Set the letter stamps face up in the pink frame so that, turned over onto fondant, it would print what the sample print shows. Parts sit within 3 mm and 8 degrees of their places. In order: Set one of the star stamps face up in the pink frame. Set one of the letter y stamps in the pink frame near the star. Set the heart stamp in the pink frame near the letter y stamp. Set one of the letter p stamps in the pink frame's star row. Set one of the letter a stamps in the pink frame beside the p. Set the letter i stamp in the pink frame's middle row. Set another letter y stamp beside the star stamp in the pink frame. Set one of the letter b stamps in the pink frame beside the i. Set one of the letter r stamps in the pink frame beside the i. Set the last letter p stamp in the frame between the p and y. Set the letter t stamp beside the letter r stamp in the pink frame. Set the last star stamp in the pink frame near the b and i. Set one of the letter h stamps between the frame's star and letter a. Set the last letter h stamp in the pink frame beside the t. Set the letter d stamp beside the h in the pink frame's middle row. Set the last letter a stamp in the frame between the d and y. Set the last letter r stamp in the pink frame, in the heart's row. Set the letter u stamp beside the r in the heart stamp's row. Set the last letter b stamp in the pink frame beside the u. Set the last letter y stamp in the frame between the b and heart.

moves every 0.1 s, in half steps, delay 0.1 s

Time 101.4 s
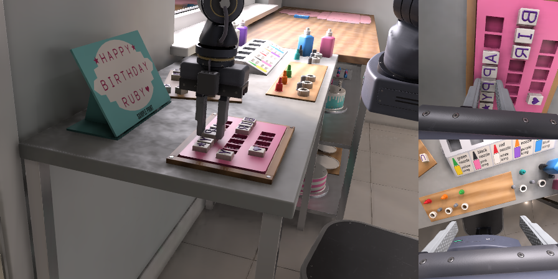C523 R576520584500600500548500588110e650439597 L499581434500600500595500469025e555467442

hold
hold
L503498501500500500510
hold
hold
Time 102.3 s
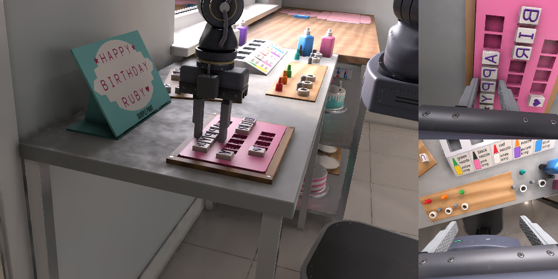C523 R576520584500600500548500588110e650439597 L499581434500600500595500469035e555467442

L504468512500494500500
L504466525500486500500
L505468545500474500500
L506468567500462500500
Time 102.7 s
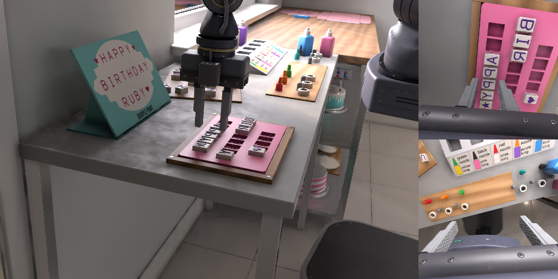C523 R576520584500600500548500588110e650439597 L499575438500600500597500476035e557463445

L506472589500450500500
L508478602500444500500
L509486604500442500500
L510492605500440500500
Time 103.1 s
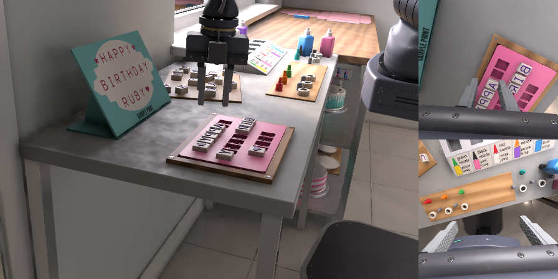C523 R576520584500600500548500588110e650439597 L500570457500600500599500512035e557457455

L508496602500440500500
L508498602501440502500
L509498604501440502500e487496545
L509498604500440500500
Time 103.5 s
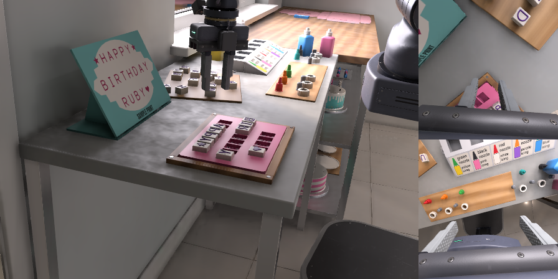C523 R576520584500600500548500588110e650439597 L502570479499600500585501553035e555455465

L507498605502440499500
L507498605502442499500
L508500602500440500500
L509502599500440500500
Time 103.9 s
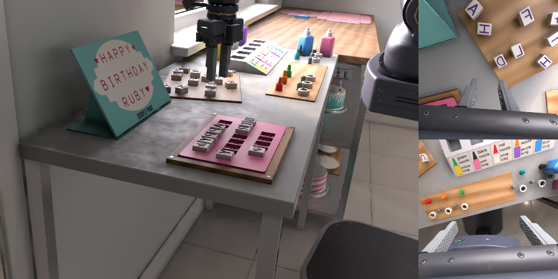C523 R576521585500600500548500588110e650439597 L503570501500600500555500583035e552455478

L507506605501440502500
L508510602501442502500
L507516596500446500500
L507520578502454499500
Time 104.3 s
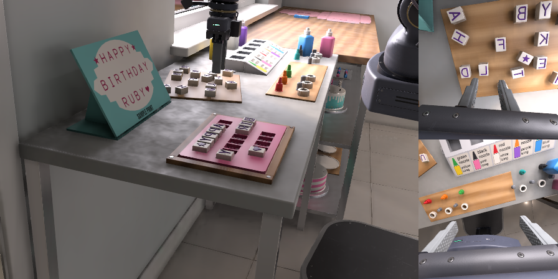C523 R576521585500600500548500588110e650439597 L504572522500600499515501599035e551458494

L505522554503468501500
L503520532501480502500
L502514517500490500500
hold
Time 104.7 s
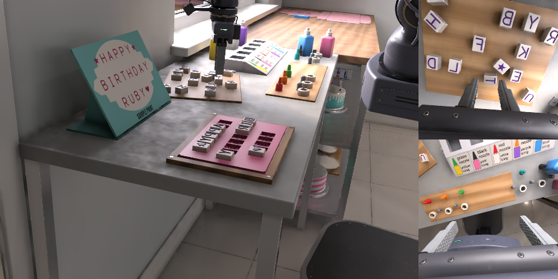C523 R576520585500600500548500588110e650439597 L505576533500600500494500600035e549461502

hold
hold
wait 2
L501500497
hold
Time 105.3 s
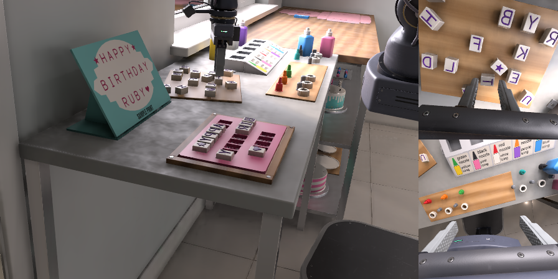C523 R576521585500600500548500588110e650439597 L505577533500600500493500600035e549461502

hold
hold
L504508498
L504518498
L502520499
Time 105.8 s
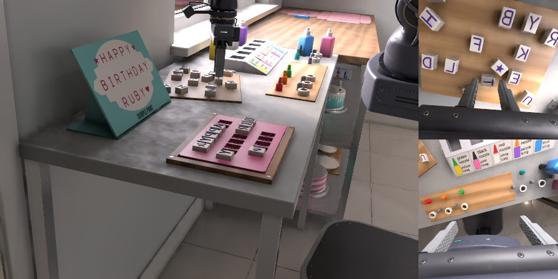C523 R576520585500600500548500588110e650439597 L505578533500600500493500600035e548462502

L500514500
L502506499
L502502499
L502500499
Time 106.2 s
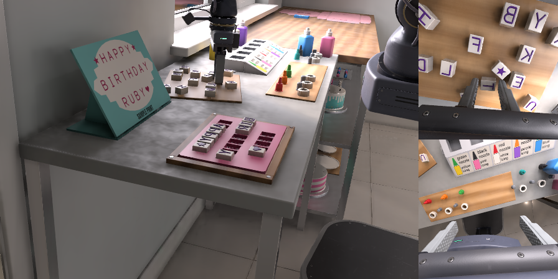C523 R576521585500600500548500588110e650439597 L505581533500600500493500600035e547463503

hold
hold
L502498499500500500481
hold
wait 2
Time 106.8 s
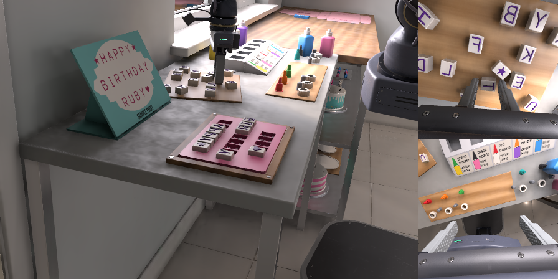C523 R576521585500600500548500588110e650439597 L505581533500600500493500600027e547463503

hold
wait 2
L502490499
L502480499
L502472499
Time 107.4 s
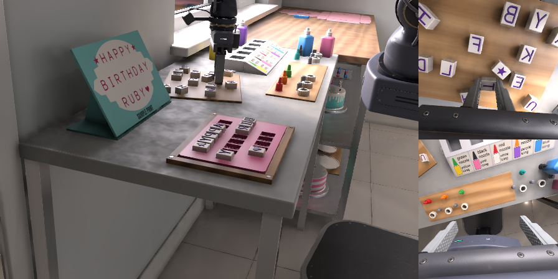C523 R576521585500600500548500588110e650439597 L505580533500600500493500600025e548462502

L502466499
L503466489500496500500
L504468473500490500500
L504470448500482500500
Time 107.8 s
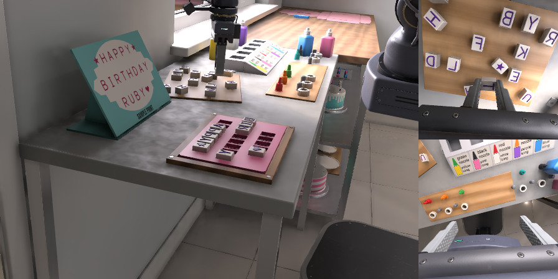C523 R576521585500600500548500588110e650439597 L505574531500600500492500600025e551458499

L509474426500474500500
L509480405500466500500
L510484393500460500500
L510490389500460500500
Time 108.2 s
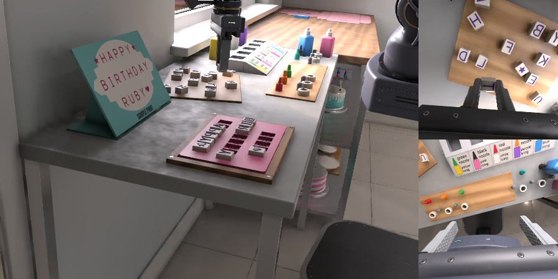C523 R576520585500600500548500588110e650439597 L506569515500600500471500596025e556453489

L511494388500460500500
L511498391500460500500
L510498386498458501500
L512498390498460501500
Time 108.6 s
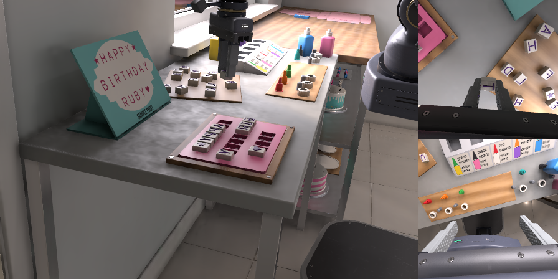C523 R576520585500600500548500588110e650439597 L508568491500600501444499583025e559450479

L511498388500460500500
L511500391500460500500
L511500391500460500500
L511504391500460500500
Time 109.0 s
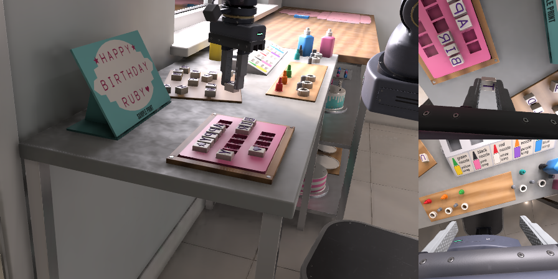C523 R576520584500600500548500588110e650439597 L511568468500600500422500563025e561450471

L510510393500462500500
L511516400497464499500
L510520416498470501500
L507524440498478501500
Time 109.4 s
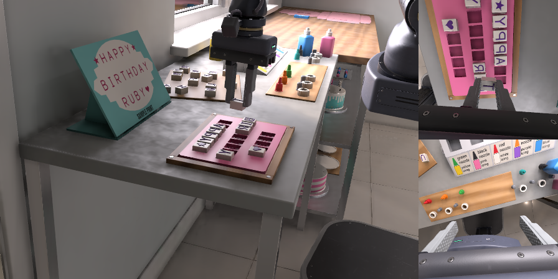C523 R576520584500600500548500588110e650439597 L512571446500600500408500539025e559453465

L503524462500486500500
L503518485
L503508496
L503502501
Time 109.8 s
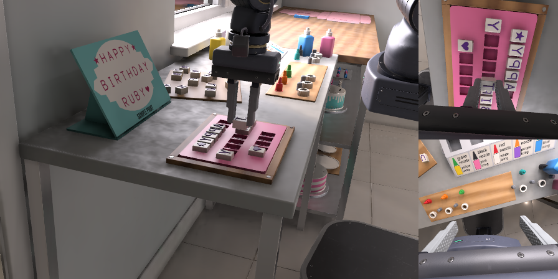C523 R576520584500600500548500588110e650439597 L513576439500600500405500531025e556456463

hold
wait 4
L501496502
hold
L503498501
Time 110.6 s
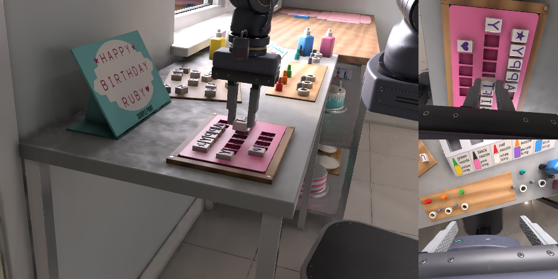C523 R576520584500600500548500588110e650439597 L513576439500600500405500532025e556456463

hold
hold
L503508501
L504518503
L503520501
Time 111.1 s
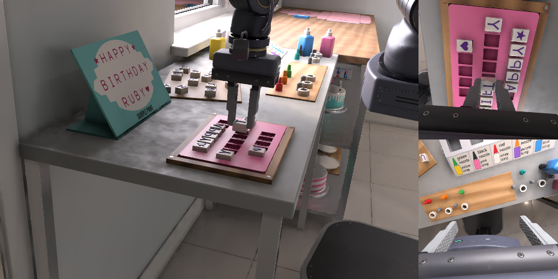C523 R576520584500600500548500588110e650439597 L513578439500600500405500531025e554457463

L503514501
L503510501
L503506501
L503506501
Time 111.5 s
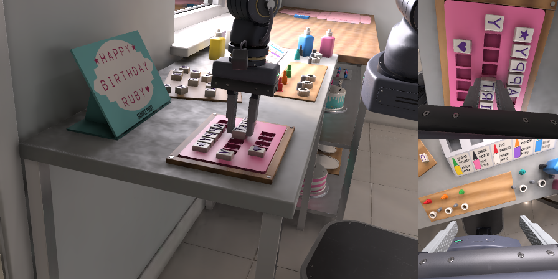C523 R576520584500600500548500588110e650439597 L513580439500600500405500532025e553458462

L503506501
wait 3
L503498501500500500510
L503498501500500500506
hold
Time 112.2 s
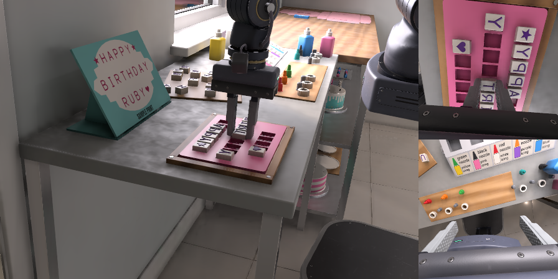C523 R576520584500600500548500588110e650439597 L513581439500600500405500532025e552459462

hold
hold
L500498500
L500492500
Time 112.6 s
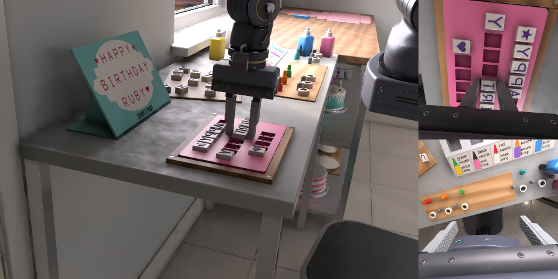C523 R576520584500600500548500588110e650439597 L513581439500600500405500532031e552459462

L503482501
L501472506
L499466516
L498466535500502500500
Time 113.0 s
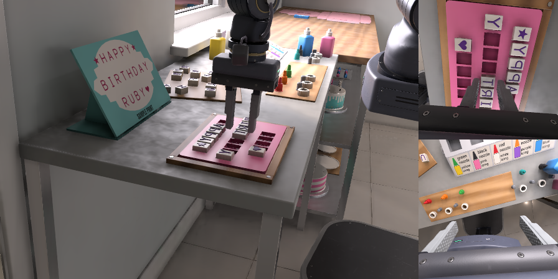C523 R576520584500600500548500588110e650439597 L513577441500600500405500532031e555456464

L494468557500504500500
L490472580500508500500
L486476593500508500500
L486482602500508500500
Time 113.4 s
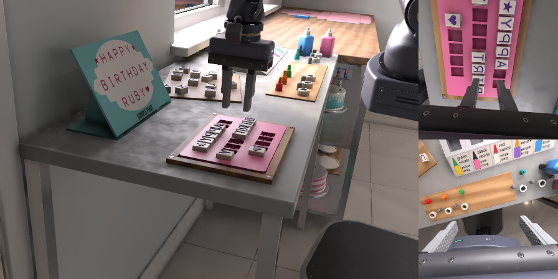C523 R576520584500600500548500588110e650439597 L510571456500600500407500536031e558452470

L486488607500508500500
L487494604500508500500
L486498602501508502500
L486498602501508502500
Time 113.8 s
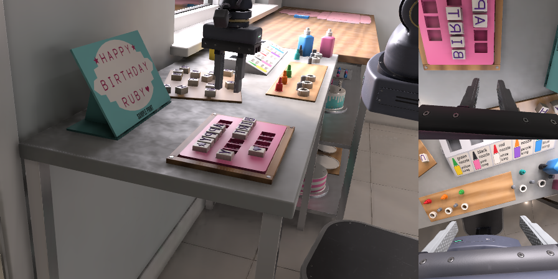C523 R576521585500600500548500588110e650439597 L507570475500600500408500540031e558451478

L487498604500508500500
L487498604500508500500
L486498602500508500500
L486500602500510500500
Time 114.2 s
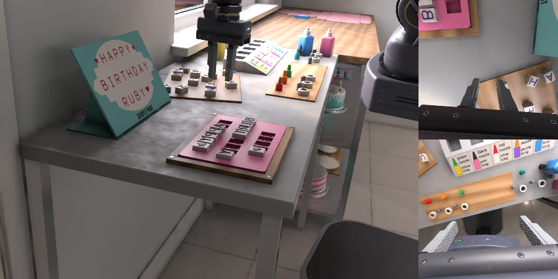C523 R576521585500600500548500588110e650439597 L504570500500600499411500546031e556453492

L486502602501510502500
L486504602503508501500
L486508602502508499500
L486514598500508500500
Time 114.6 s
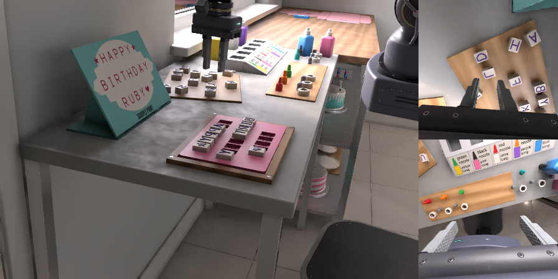C523 R576520585500600500548500588110e650439597 L500571521500600500415500552031e553458503

L486518586501506502500
L490520568501506502500
L495522543
L499518523
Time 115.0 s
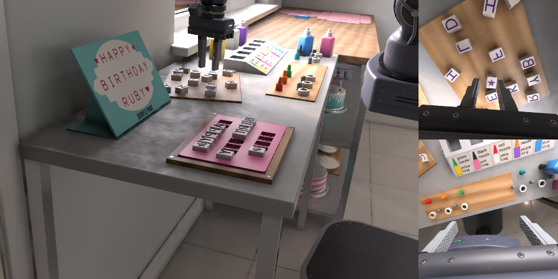C523 R576521585500600500548500588110e650439597 L498575535500600500417500555031e552463511

L500508509
L500500500
hold
hold
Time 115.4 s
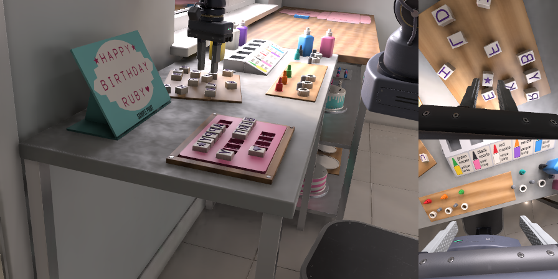C523 R576520585500600500548500588110e650439597 L497577537500600500417500555031e551465513

hold
hold
L501500497
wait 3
L502508499
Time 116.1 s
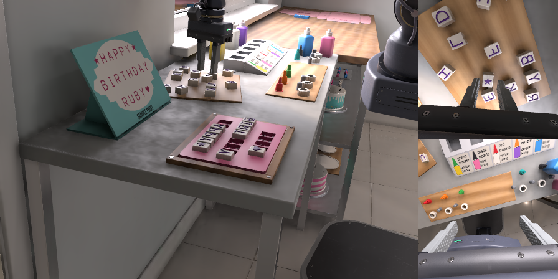C523 R576521585500600500548500588110e650439597 L497577537500600500417500555031e550465513

L504518498
L504520498
L502514499
L500508500
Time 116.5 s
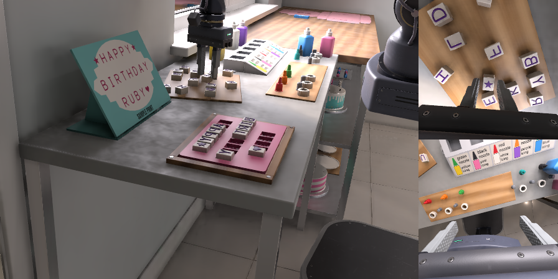C523 R576521585500600500548500588110e650439597 L498581537500600500417500555031e549467514

hold
L502500499
hold
hold
hold
L502498499500500500482
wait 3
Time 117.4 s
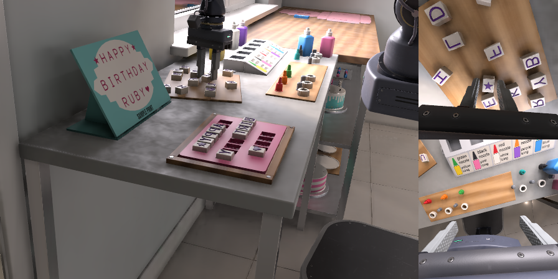C523 R576521585500600500548500588110e650439597 L498581537500600500417500555031e549467514

hold
hold
L502494499
L502486499500500500493
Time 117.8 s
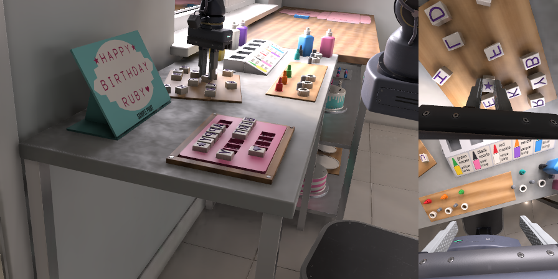C523 R576521585500600500548500588110e650439597 L498581537500600500417500555019e549467514

L502476499500500500504
L502468499
L501464493500502500500
L502464483500508500500
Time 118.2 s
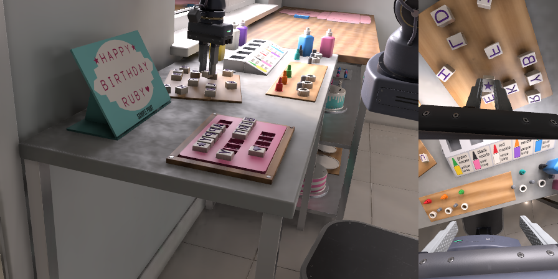C523 R576521585500600500548500588110e650439597 L498577537500600500417500555019e550465513

L506468463500518500500
L509472439500528500500
L511476418500538500500
L513482403500544500500
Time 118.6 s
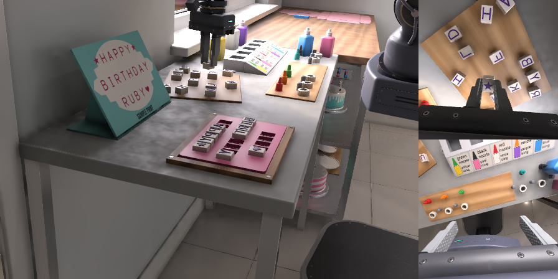C523 R576521585500600500548500588110e650439597 L498570529500600500424500565019e553459506

L515490395499548498500
L515496391499550498500
L513498392500552500500
L513498392500552500500
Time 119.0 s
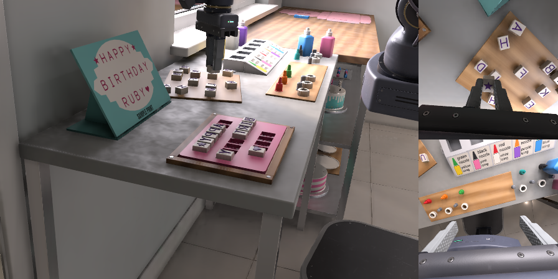C523 R576520585500600500548500588110e650439597 L501568505500600500454500589019e554454486

L515498391500552500500
L514498393498550501500
L514500393498550501500
L514504393500550500500
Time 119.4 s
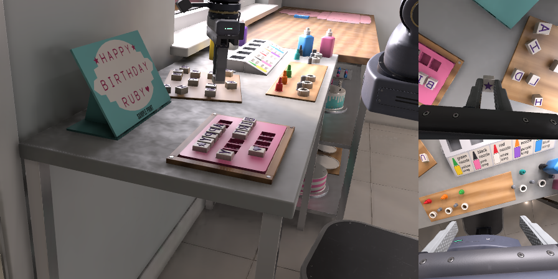C523 R576520584500600500548500588110e650439597 L504568482500600500490500600019e558452472

L514512398500548500500
L513518408500544500500
L510524429498536501500
L506528452498524501500
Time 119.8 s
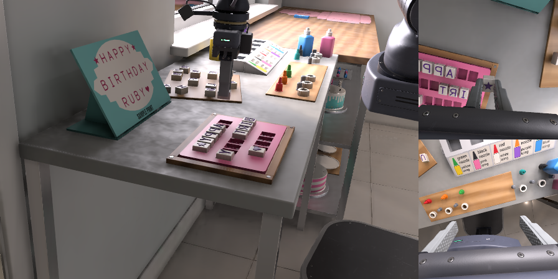C523 R576520584500600500548500588110e650439597 L506571462500600500523500597019e558454462

L505524475500512500500
L503514489
L502504499500502500500
hold
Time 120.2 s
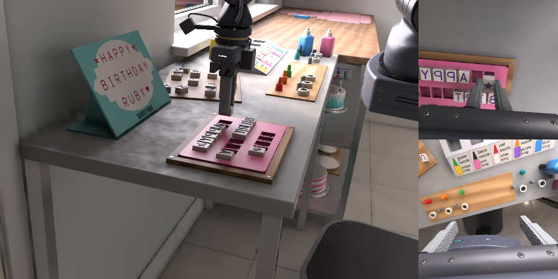C523 R576520584500600500548500588110e650439597 L507576457500600500531500595019e556456460

hold
L503498501
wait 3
L503498501
L504498503
hold
hold
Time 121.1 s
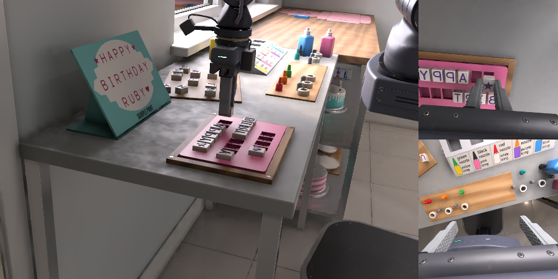C523 R576520584500600500548500588110e650439597 L507576457500600500532500595019e556456461

hold
L500508500
L500518500
L502520499
L503514501
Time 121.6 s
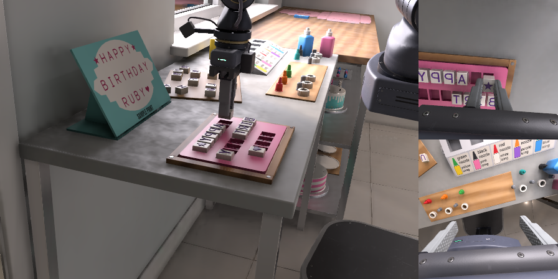C523 R576520584500600500548500588110e650439597 L507578457500600500532500595019e554458461

L503510501
L503508501
L502506499
L503504501
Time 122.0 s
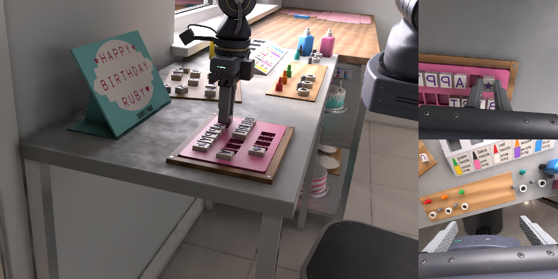C523 R576520584500600500548500588110e650439597 L507581457500600500531500595019e553459461

hold
L503500501
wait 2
L502500499500500500516
hold
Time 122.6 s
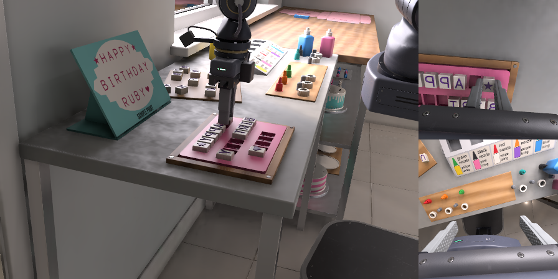C523 R576520584500600500548500588110e650439597 L507581457500600500532500595019e553459460

hold
hold
hold
hold
L501490502
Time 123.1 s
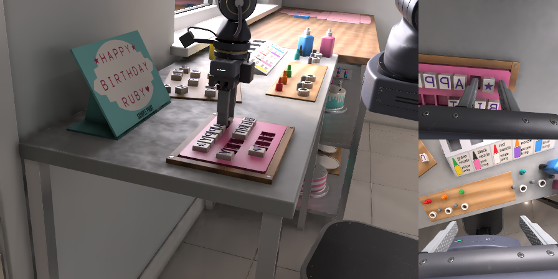C523 R576520584500600500548500588110e650439597 L507582457500600500531500595035e553459460

L501480502
L504468507498502501500
L506460515498506501500
L505458536500514500500
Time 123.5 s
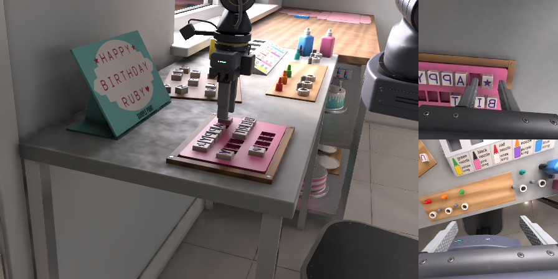C523 R576520584500600500548500588110e650439597 L507576459500600500533500594035e556456461

L506462560500524500500
L509470581500532500500
L513482595500538500500
L511490603500542500500
